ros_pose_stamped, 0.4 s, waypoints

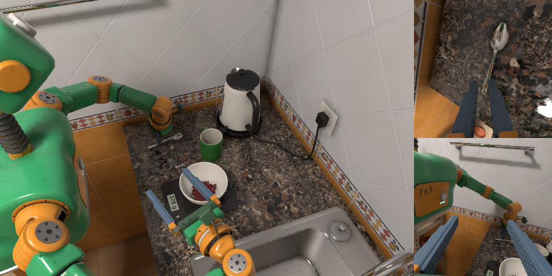R 316 -104 325, -30 95 -7, 95 30 3, 80. L 347 304 45, -10 37 -93, 43 -82 -37, 16. Camera 268 -499 895, 22 64 -74, 94 -33 -1
right_pose: {position: {x: 0.3161, y: -0.1036, z: 0.3248}, orientation: {x: -0.423, y: -0.596, z: -0.412, w: 0.544}}
right_gripper: {position: 0.0800}
left_pose: {position: {x: 0.3474, y: 0.3037, z: 0.0446}, orientation: {x: -0.955, y: -0.226, z: 0.007, w: 0.193}}
left_gripper: {position: 0.0163}

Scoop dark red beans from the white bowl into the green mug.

right_pose: {position: {x: 0.3163, y: -0.1035, z: 0.3246}, orientation: {x: -0.424, y: -0.596, z: -0.412, w: 0.543}}
left_pose: {position: {x: 0.3415, y: 0.3080, z: 0.0505}, orientation: {x: -0.957, y: -0.136, z: -0.235, w: 0.104}}
